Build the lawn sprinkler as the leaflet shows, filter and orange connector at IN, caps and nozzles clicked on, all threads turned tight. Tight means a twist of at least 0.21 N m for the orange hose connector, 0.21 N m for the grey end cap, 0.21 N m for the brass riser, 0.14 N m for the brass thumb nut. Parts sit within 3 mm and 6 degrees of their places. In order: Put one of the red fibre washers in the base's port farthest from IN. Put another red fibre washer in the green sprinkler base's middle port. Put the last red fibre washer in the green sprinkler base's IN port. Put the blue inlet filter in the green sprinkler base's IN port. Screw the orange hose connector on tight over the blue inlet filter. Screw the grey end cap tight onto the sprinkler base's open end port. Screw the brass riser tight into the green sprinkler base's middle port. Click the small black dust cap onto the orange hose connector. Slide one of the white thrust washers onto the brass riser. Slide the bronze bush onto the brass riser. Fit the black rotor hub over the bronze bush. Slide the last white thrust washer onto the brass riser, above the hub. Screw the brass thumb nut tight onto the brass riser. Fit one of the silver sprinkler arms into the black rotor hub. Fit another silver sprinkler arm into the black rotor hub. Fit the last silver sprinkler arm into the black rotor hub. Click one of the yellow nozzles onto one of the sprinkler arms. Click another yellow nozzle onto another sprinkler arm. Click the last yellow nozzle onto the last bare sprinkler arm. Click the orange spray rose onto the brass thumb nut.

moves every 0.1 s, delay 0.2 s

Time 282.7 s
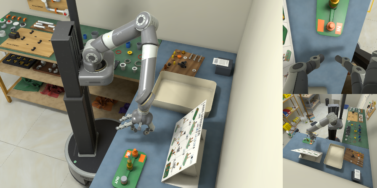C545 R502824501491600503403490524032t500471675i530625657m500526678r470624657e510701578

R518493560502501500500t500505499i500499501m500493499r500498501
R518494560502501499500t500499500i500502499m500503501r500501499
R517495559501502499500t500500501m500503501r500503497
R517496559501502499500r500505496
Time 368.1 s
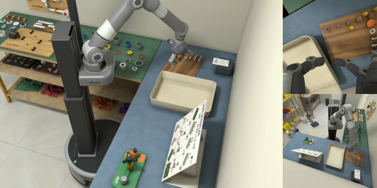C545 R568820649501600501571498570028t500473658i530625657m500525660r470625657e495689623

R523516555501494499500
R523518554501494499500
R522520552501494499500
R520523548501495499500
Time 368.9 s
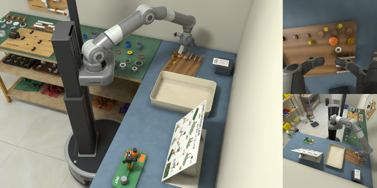C545 R587837695501600502558498581028t500473658i530625657m500525660r470625657e510728645

R504512504501498498500
R502504501
hold
hold
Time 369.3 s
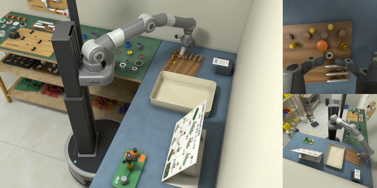C545 R590845703502600502555497584028t500473658i530625657m500525660r470625657e511743649

R500499499
hold
R500501499
R500506499
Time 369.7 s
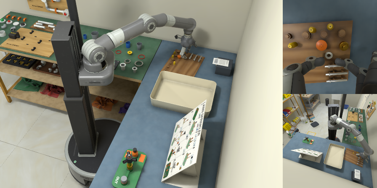C545 R590845703502600503554496584028t500473658i530625657m500525660r470625657e512743649

R500512499
R501517499
R500517499
R500510500
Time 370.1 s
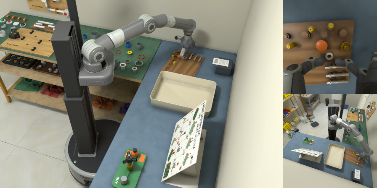C545 R591848702502600503554496584028t500473658i530625657m500525660r470625657e512745649

R500503500
R500501500
Rt500505500m500495500
hold
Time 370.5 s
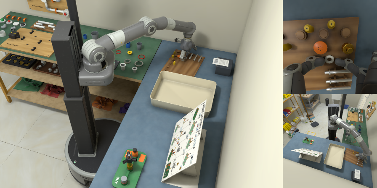C545 R591853702502600503554496584028t500473658i530625657m500525660r470625657e512748649

Rm500495500
Rt500503500m500495500
Rt500499500m500498499
Rt500501499i500496503m500496498r500495504
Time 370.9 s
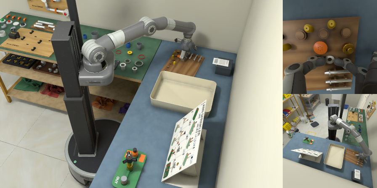C545 R591853702502600503554496584021t500477658i530625657m500521660r470625657e512749649

Rt500501498i500493506m500495497r500493506
R500499500t500503498i500493506m500495498r500493506
R500496500i500492506r500492506
R500492500i500492506r500492506
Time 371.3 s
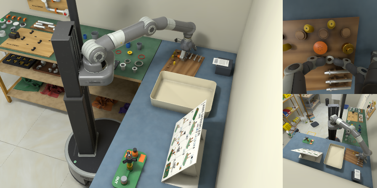C545 R591853702502600503554496584020t500477658i530621660m500520660r470621660e512749649

R499489500i500492506r500492506
R500486500i500492505r500492505
R500485500i500492505r500492505
R500491499i500495503r500492505
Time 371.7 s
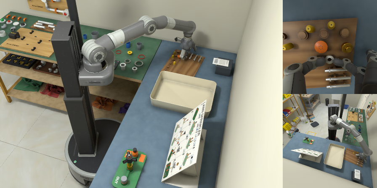C545 R590850702502600503554496584020t500477658i530612667m500520660r470612667e512746649

Ri500495503r500493504
hold
hold
R498492497
